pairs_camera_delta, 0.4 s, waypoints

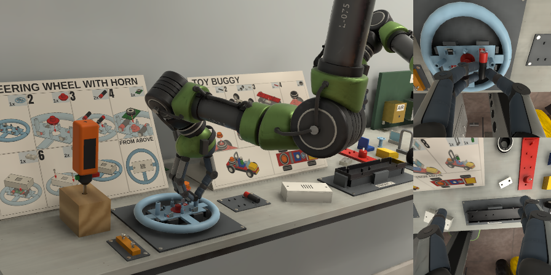R 383 -88 1552, -15 91 39, 81 -11 58, 126, tips 0 -75 146, 12 74 147, -12 74 147. L -30 122 1216, -7 96 28, 87 -8 48, 9, tips 0 13 145, 12 -13 146, -12 -12 146. Base. Camera 524, 7 -96 -28

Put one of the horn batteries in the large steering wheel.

R: position x=+0 y=+0 z=+0 rotation rx=+0.0 ry=+0.0 rz=+0.1 | L: position x=+0 y=+4 z=+1 rotation rx=+0.0 ry=-0.5 rz=-0.2 grip=-9 thumb thumb_x=+0 thumb_y=-8 thumb_z=-3 index index_x=+0 index_y=+7 index_z=-3 middle middle_x=+0 middle_y=+6 middle_z=-2 | base forward=+0 left=+0 turn_left=+0.0
